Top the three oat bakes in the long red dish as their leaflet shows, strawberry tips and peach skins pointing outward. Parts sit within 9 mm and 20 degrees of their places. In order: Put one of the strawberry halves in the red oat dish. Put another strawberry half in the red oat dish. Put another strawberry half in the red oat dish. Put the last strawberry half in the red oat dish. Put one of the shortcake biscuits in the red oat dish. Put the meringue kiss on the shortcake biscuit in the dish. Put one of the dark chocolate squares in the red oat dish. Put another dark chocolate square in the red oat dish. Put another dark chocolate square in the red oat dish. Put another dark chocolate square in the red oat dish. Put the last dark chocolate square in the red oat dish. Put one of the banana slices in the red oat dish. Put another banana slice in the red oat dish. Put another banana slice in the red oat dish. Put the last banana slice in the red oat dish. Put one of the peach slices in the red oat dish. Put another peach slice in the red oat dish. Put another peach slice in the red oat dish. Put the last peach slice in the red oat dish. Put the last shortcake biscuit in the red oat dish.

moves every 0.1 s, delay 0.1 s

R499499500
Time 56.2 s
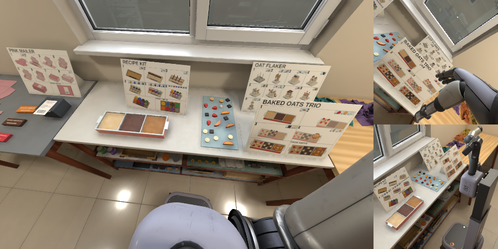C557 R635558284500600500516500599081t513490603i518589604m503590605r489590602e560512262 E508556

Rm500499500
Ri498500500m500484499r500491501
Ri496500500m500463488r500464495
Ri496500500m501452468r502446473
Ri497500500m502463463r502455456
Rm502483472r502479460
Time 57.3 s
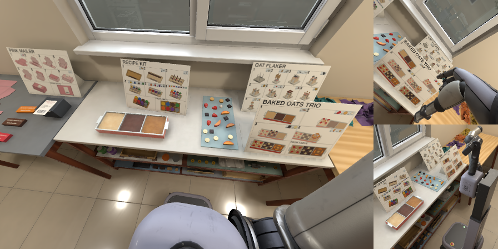C557 R635558284500600500516500599061t513489603i513589604m505536563r492533556e560512262 E508556

R496505503499498502500
R494509505499496504500
R492513507498494506500
R489517510498492508500e511503497
R487521512498490510500e514504496
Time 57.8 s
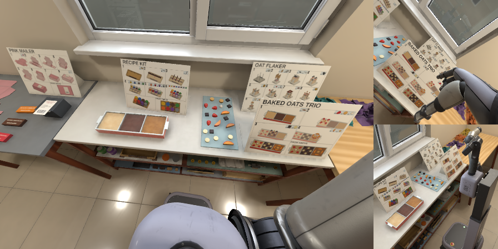C557 R633562286494600498511502599061t513489603i513589604m505537563r491534556e562512262 E508556

R484523513498489512500e516505495
R480525514498487514500e518506497
R477526516498485515500e519508497
R473526516499483516500e521509497
R471524517499481517500e522511496
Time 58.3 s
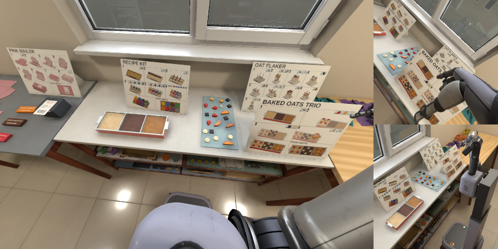C557 R625573293476597492490506599061t513489603i513589604m505537563r491534556e568515261 E508556

R468522516500480518500e523512495
R466519516501478518500e525513494
R465515515502477518500e525515493
R465510513504476518500e526516492
R465505511505475518500e526518491
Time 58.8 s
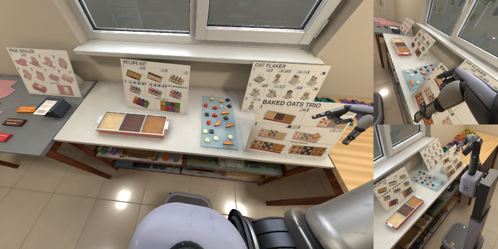C557 R611581299456588483462499592061t513489603i513589604m505537563r491534556e578520258 E508556

R467500509507474518500e527519490
R470494507509474517500e527521489
R474489505511474516500e526523488
R478485501512476514500e525524487
R483483497511478513500e525526486
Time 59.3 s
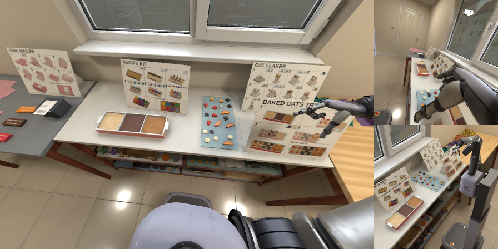C557 R596580303443577471430473566061t513489603i513589604m505537563r491534556e589528254 E508556

R487484493508481513500e525529485
R491488488502484513500e526534484
R493495484493489512500e526539482
R493501479482493510500e525544478
R493506476473497507500e523547475
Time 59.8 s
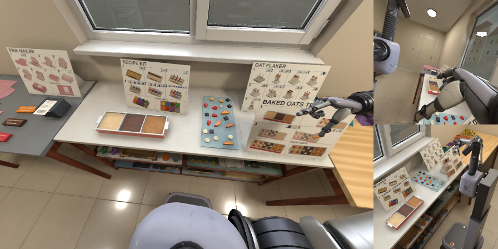C557 R592575298438566459423456546061t513489603i513589604m505537563r491534556e600541247 E508556

R494508473468500504500e520549472
R496507472465503500500e515548468
R498505471465506497500e511546465
R501503470465510495500e506544462
R503502469465513492500e503543459
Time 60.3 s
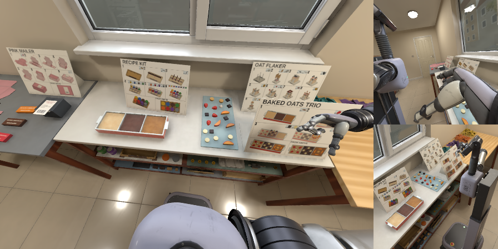C557 R590577286434537435426481564061t513489603i513589604m505537563r491534556e608562234 E508556

R506501467465517491500e498540456
R508501466465522490500e493536454
R511500465464527489500
R512499464464531489500
R513500464464535490500
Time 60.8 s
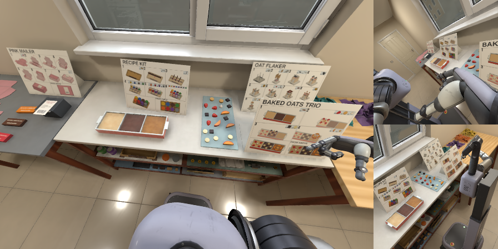C556 R593578271417513445451530582061t513489603i513589604m505537563r491534556e606580214 E508556

R514501463464539492500
R516501462464543493500
R517501461464547495500
R520503460463552495500e467507454
R526508459462557494500e464501455
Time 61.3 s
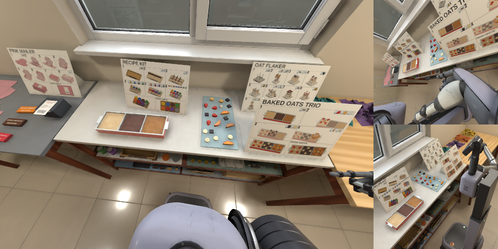C556 R599578256400507501506575565061t513489603i513589604m505537563r491534556e595589193 E508556

R536515459460560490500e466490459
R544520462461557484500e473477466
R549521467463547479500
R550521471465534477500
R549519474467523476500
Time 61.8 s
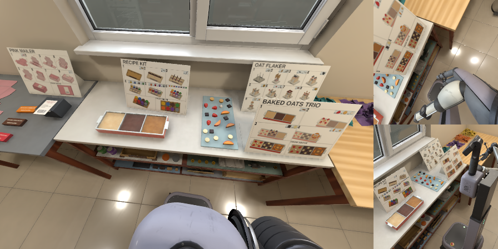C556 R618586241435545561550586490061t513489603i513589604m505537563r491534556e581584177 E508556

R547516476469516476500e501466497
R543511477471510477500
R540507478472506478500
R536503480474504480500
R533500482475502481500
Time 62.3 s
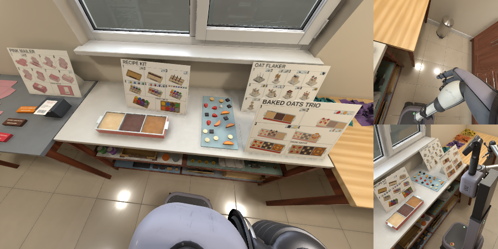C556 R639593228470586542567550445061t513489603i513589604m505537563r491534556e582570175 E508556

R529497484478500483500
R525496486480499485500
R521494488483499487500
R517494491485499489500
R514494493488499491500
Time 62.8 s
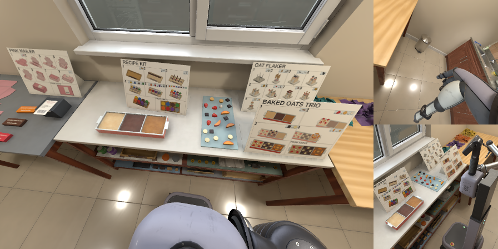C556 R651593220490598515574517435061t513489603i513589604m505537563r491534556e583561177 E508556

R511494495490499493500
R507495497493499495500
R504497499
R501498500498500499500
hold
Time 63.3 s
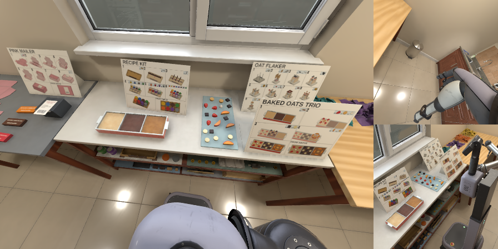C556 R656590217500600501575500434061t513489603i513589604m505537563r491534556e584558179 E508556

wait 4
R498499502
hold
R498499502
hold
hold
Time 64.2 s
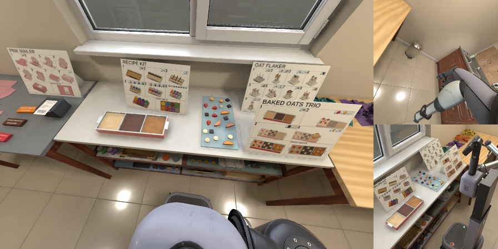C556 R656590217500600500575500434061t513489603i513589604m505537563r491534556e584558179 E508556

B500500501
B502503507
B505508517
B508514528
B510519540
B513524550
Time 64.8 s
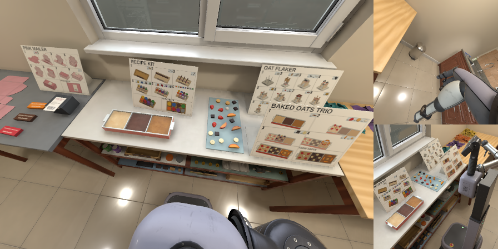C556 R655590217500600500575500434061t513489603i513589604m505537563r491534556e584558178 E508556

B515529559
B517533567
B518536574
B519538578
B520539581
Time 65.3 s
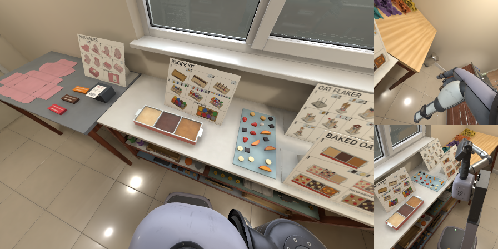C556 R655590217500600500575500434061t513489603i513589604m505537563r491534556e585558175 E508556

B520539582
B520539581
B519538578
B518536574
B517533569
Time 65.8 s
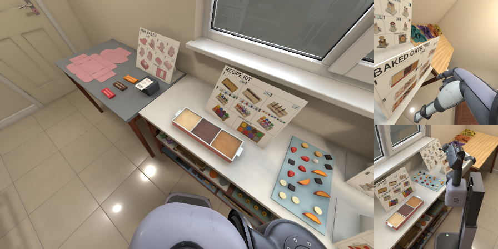C557 R656590217500600500575500434061t513489603i513589604m505537563r491534556e585558175 E508556

B515530561
B513525552
B511520542
B509515532
B506509520
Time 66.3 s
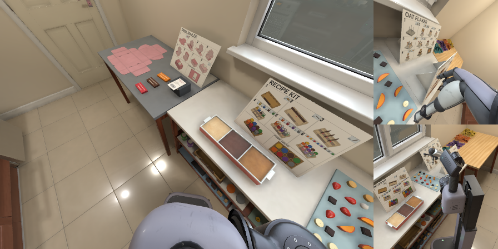C557 R656590217500600500575500434061t513489603i513589604m505537563r491534556e585558177 E508556

B502504509
hold
hold
hold
hold
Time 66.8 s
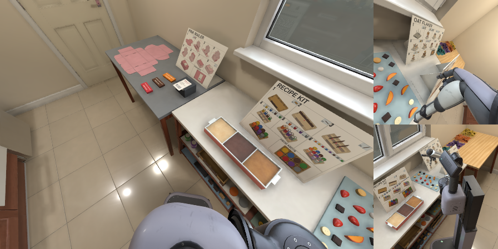C556 R656590217500600500575500434061t513489603i513589604m505537563r491534556e584558180 E508556

hold
hold
hold
R499501501
R499507501e500508500
R499515501e500516500
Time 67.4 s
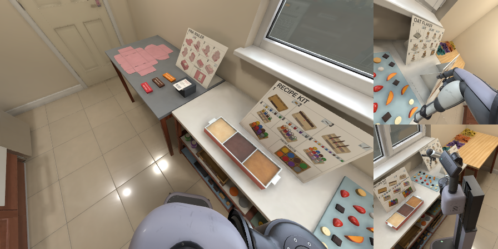C556 R656591217500600500575500434061t513489603i513589604m505537563r491534556e584558179 E508556

R499524501e500524500
R499530501e500527500
R499532501e500529500
R499530501e500529500
R499528501e500528500
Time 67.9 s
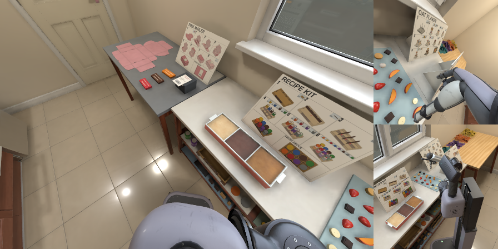C556 R656592217500600500575500434061t513489603i513589604m505537563r491534556e584557179 E508556

R499526501e501528500
R499522501e501524501
R499520501e501524501
R499518501e501523501
R499512501e501518501
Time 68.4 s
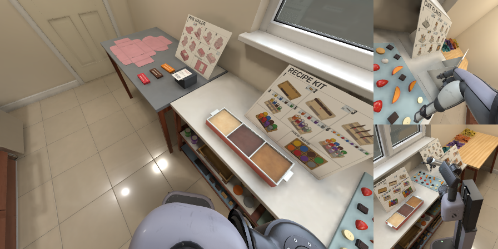C556 R656592217500600500575500434061t513489603i513589604m505537563r491534556e584557179 E508556

hold
hold
hold
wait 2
E492499
E471496
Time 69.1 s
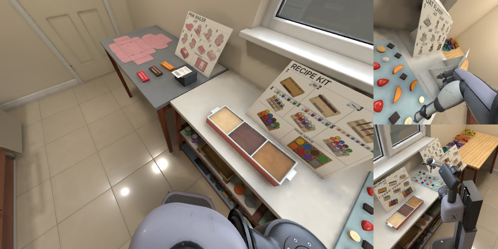C556 R656590217500600500575500434061t513489603i513589604m505537563r491534556e585558179 E508556

E441491
E407486
E378482
E356479
E345477
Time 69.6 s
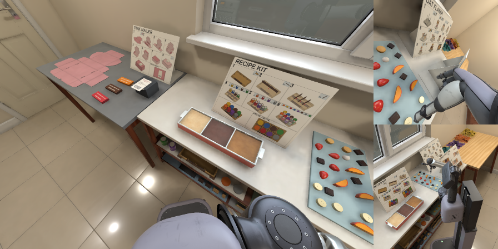C553 R649592279500600500595500469061t513489603i513589604m505537563r491534556e598559216 E485553

E344477
E354479
E375482
E404486
E440491
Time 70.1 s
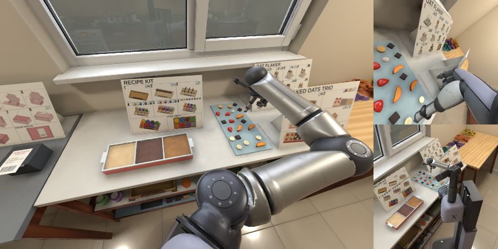C547 R574594367500600500590500543061t513489603i513589604m505537563r491534556e581562287 E441546

hold
hold
hold
hold
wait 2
R503499508500497500500t500502501i500498501
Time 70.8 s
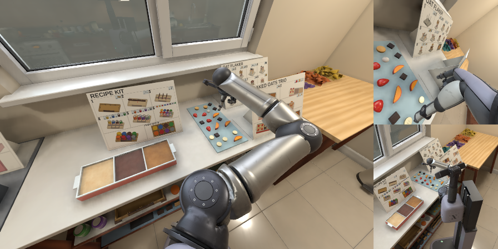C545 R552594377500600500582500557061t513489603i513589604m505537563r491534556e571562299 E433545

R508499516500494500500t500510501i500490501
R514501527500490500500t500512501i500489501
R517504532501487500500t500512501i500488501
R517513532501486499500i500488500
R515521527501487499500i500489500
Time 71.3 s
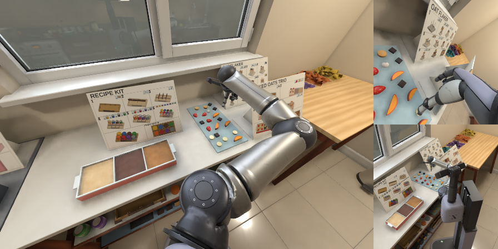C545 R557595386500600500575501566042t513502606i513576606m505537563r491534556e570562301 E433545

R509524518501490499500t500503498i500496500
R505522509501493500500t500507499i500497500
R501514503500496500500t500501500i500496500
Rt500511500i501483498m500500498r500500498
Rt500504500i499500500m500500499r501500500
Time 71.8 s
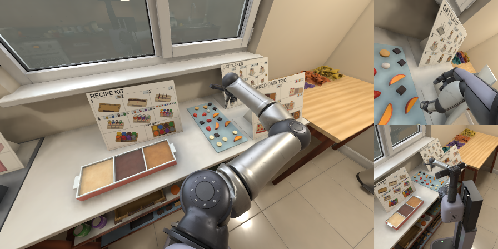C545 R561604393500600500566500575031t513508605i513566606m505537563r491534556e569565302 E433545

Rt501513498i501491498m500500499r500500499
Rt500499500i499508501m500500501r500500501
R498499499501499500500t500499500i500505500
R496499499501496500500
R494499500500491500500
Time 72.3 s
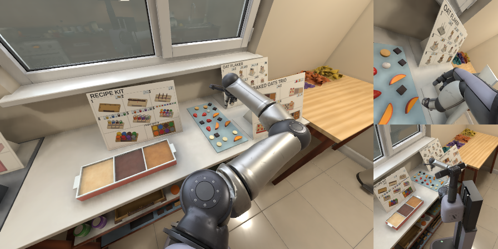C545 R561604393500600500565500576024t513514605i513565605m505537562r492534555e570566302 E433545

R491499501500486500500
R489499501500482500500
R487499501500479500500
R486499500500477500500
R486499500500477500500e503508496
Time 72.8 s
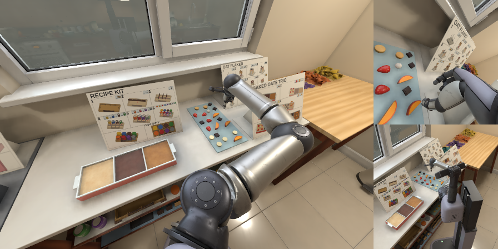C545 R557604393500600500545500589025t513514605i513566605m505537562r492534555e571566301 E433545

R486499499500476500500e503509496
R486499499500476500500e502510498
R486499498501476500500
R486499497501477500500
R486499496500477500500
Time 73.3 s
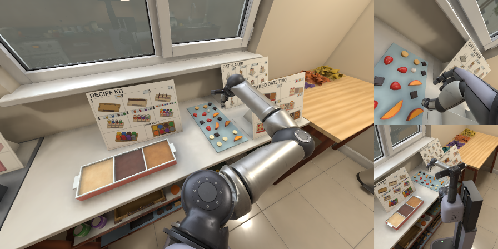C545 R551604393500600500510499599025t513514605i513566605m505537562r492534555e572569299 E433545

R487499495500477500500
R487500495500477500500
R487500494500476500500
R488501493500476500500
R488502492500476500500
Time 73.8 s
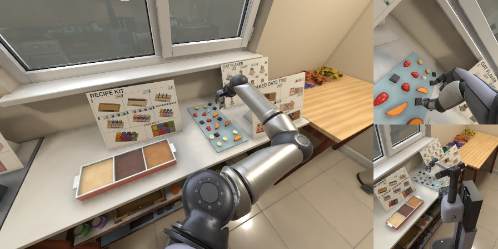C545 R545604391500600501475499597025t513514605i513566605m505537562r492534555e573572298 E433545

R489504491500477500500
R490506491500477500500e498515503
R491508491500476500500e497515505
R492509491500476500500
R492510491500476500500
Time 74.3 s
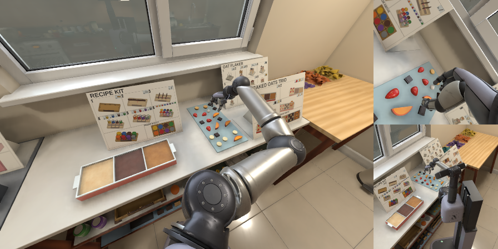C545 R541607388500600501442499581025t513514605i513566605m505537562r492534555e572578299 E433545

R493511491500477500500
R493512492500477500500
R494513492500477499500
R495514492500476499500
R495514492500476500500
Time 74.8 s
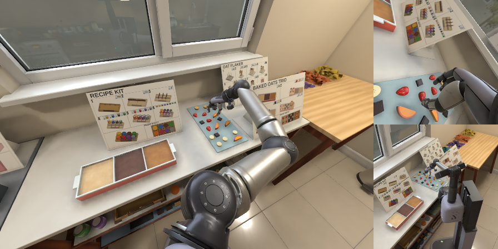C545 R539612384500600501417499556025t513514605i513566605m505537562r492534555e571582301 E433545

R496515493500476500500
R496515494500477500500
R497516494500477499500
R497516495500477500500
R497517495500476500500
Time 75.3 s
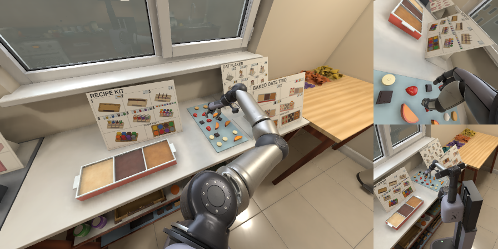C545 R538619381500600501403500523025t513514605i513566605m505537562r492534555e568584305 E433545

R497517496500476500500
R497517497500477499500e486503516
R498516498500479499500e485505516
R499514498500480499500e486502515
R499511498500484500500
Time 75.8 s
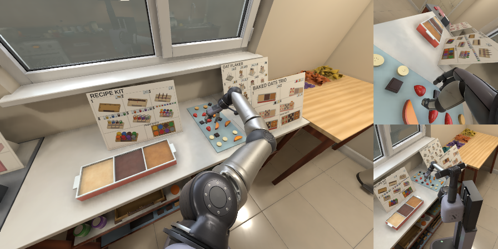C545 R537627380500600501401500488025t513514605i513566605m505537562r492534555e563586311 E433545

R499508499500488500500
R499505499
R499502499500497499500
R499500499
hold
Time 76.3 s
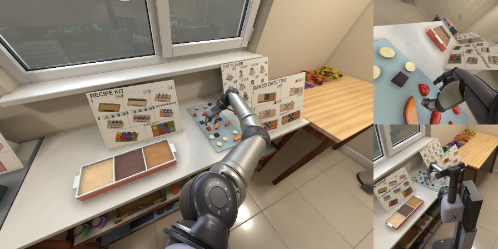C545 R537630380500600501403500474025t513514605i513566605m505537562r492534555e560585315 E433545

R499499500500500500500
hold
R499499499
hold
R497500498
R495501498500499500500
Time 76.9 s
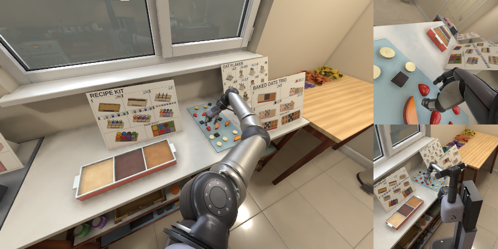C545 R537630380500600501403500474025t513514605i513566605m505537562r492534555e559585315 E433545

R493502498500498500500
R493502498
R494503497500498500500
R496504498
R497506498
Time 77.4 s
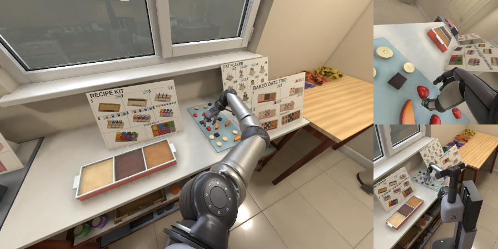C545 R535631379500600500404500472025t513514605i513566605m505537562r492534555e559585315 E433545

R498506499
R498506499499499500500
R499506499
R499506500
R499507500
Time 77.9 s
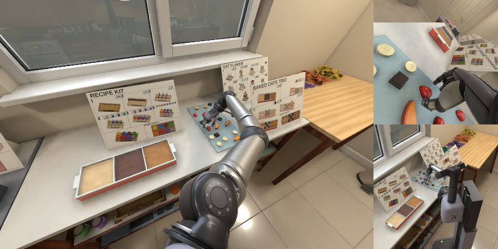C545 R534634379500600499404499471025t513514605i513566605m505537562r492534555e559586316 E433545

R499506499
R498506499
R499506499
R499506499
R499499499
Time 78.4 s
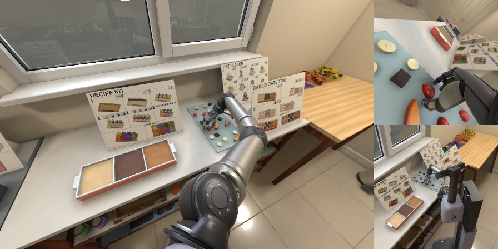C545 R534637379500600500404499471026t513513604i513566605m505537562r492534555e558587316 E433545

hold
hold
Rt499500500
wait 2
R499499500501500500500t500503500i500498500
Rt500505500i499495500
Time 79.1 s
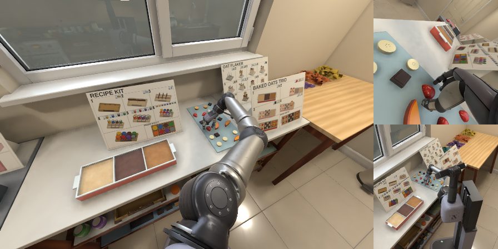C545 R534637379500600500404500471026t512513604i513566605m505537562r492534555e558587316 E433545

Rt500505500
Rt500505500i500496500
Rt500504500i500495500
Rt500504500
Rt500504500i500496500
